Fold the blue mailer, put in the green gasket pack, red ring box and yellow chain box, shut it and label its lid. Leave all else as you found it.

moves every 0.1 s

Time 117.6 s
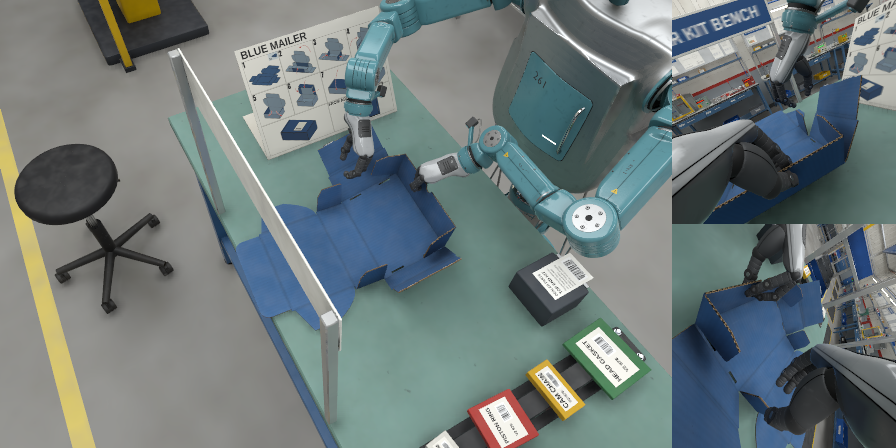C557 R506749462459591501536516408031t515524624i521570626m504570625e540705549 L550759455473593525590515542000t515462624i521451625m505449623e619708388

L501508502502499496500
L502516504504498493500
L503519504505497491500
L502519503505497490500
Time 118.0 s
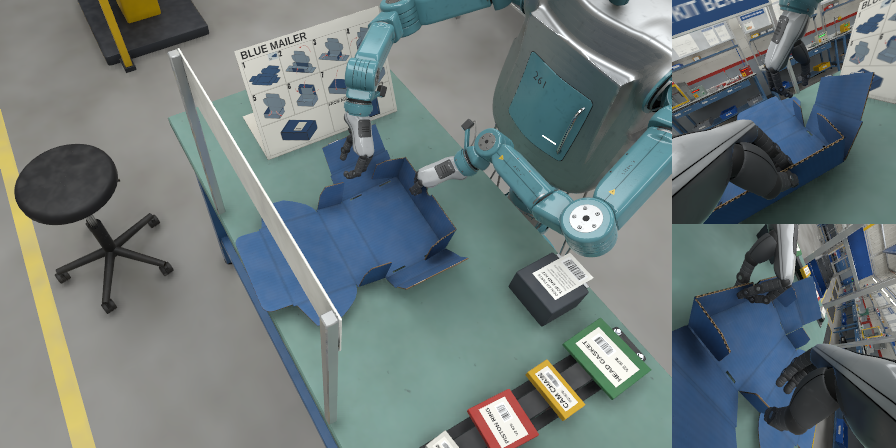C557 R506749462459591501536516408031t515524624i521570626m504570625e540705549 L551764456480594528589506545000t515462624i521451625m504449624e619710390

L501520503505497489500e496503506
L500518503505497490500e496502506
L500511502503498494500e498501503
Li498521489
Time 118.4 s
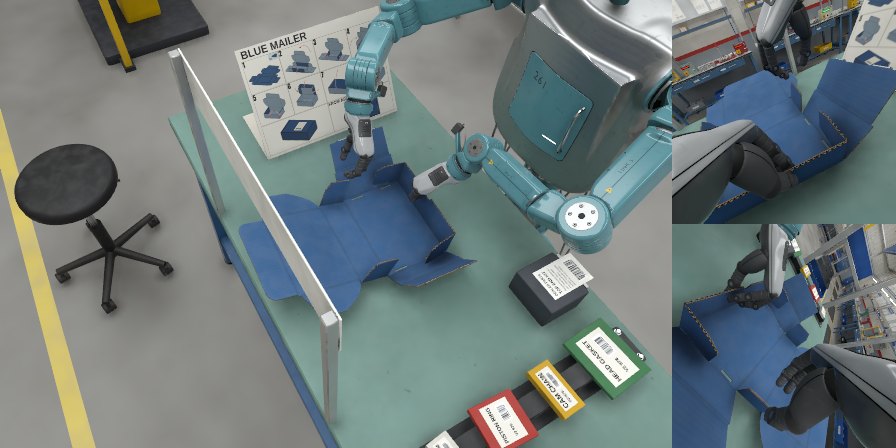C557 R506749462459591501536516408031t515524624i521570626m504570625e540705548 L552770457490594534587492548000t514463624i521451625m504448624e617711392

R499501500
hold
R499501500t500504500i500496500m500497500
R498507499t500505499i500496499m500498499 L501508500
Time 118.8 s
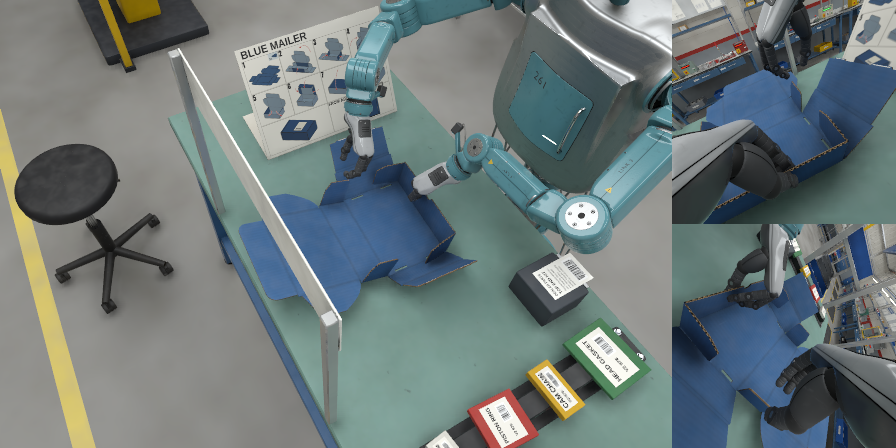C557 R506749462459591500536516408028t515525624i521568626m504569625e540705548 L552770457490594533587492548000t514463624i521452625m505448624e617711392

R497515498t501518496i499488497m500494498
R497518498500499500500t500501500i500499500m500499500
R497519499t501510497i500493498m500496499
R496518498500499500500t499493502i500504501m500500501
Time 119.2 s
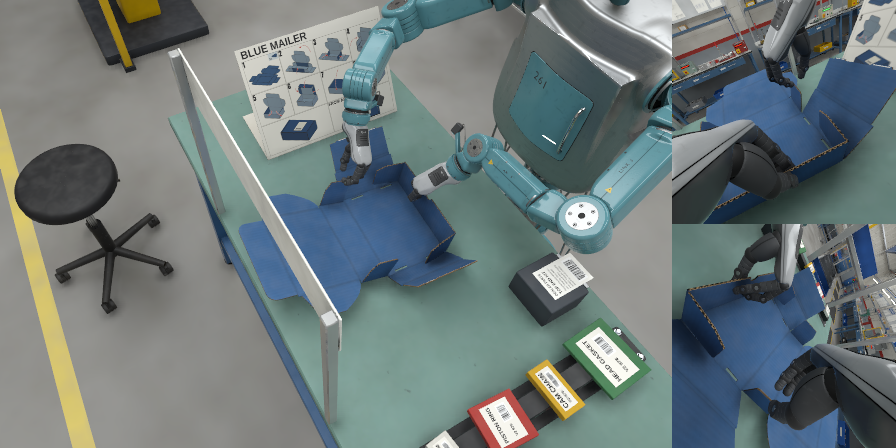C557 R505757461459591500536516408013t516535622i521561624m504565624e541708547 L552770457490594534587492548000t514463624i521452625m505448623e617711392

R495518497t500504500i500497500m500499500
R495518497t499493502i500504502m500501501
R494518497 Lt506468485i498520490
R494518497
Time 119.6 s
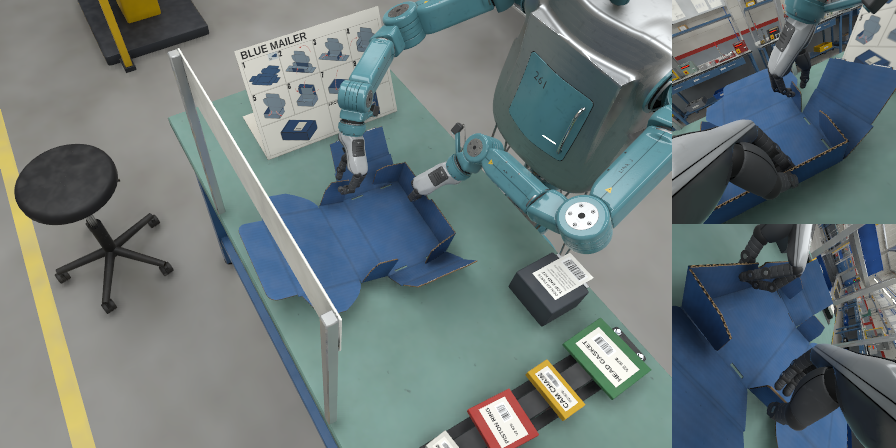C557 R503764459459591500537516408020t515530624i521564626m504566625e542711544 L552770457490594534587492548000t514463624i521452625m505448623e617711392

R495517497
R497511499
hold
hold
hold
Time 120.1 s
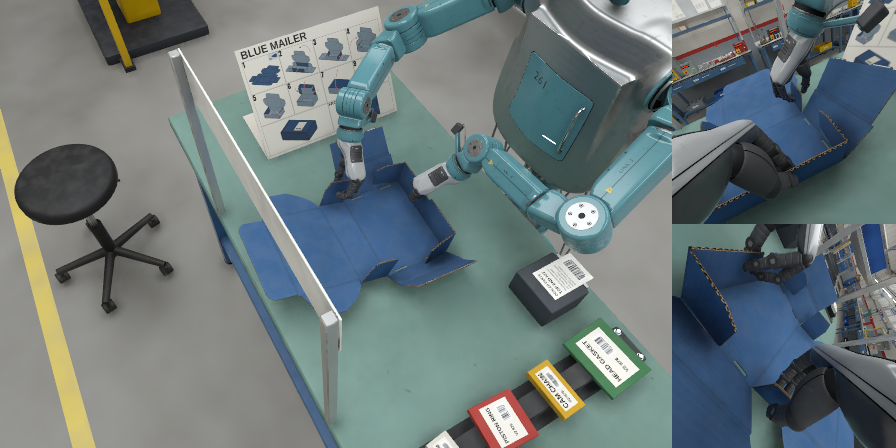C557 R502768459459591500537516408022t515528624i521565626m504566625e543712542 L552770457490594534587492548000t514463624i521452625m505448623e617711392

hold
hold
R498501500 Lt507468484
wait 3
Rt500505500i500494500m500495500
hold
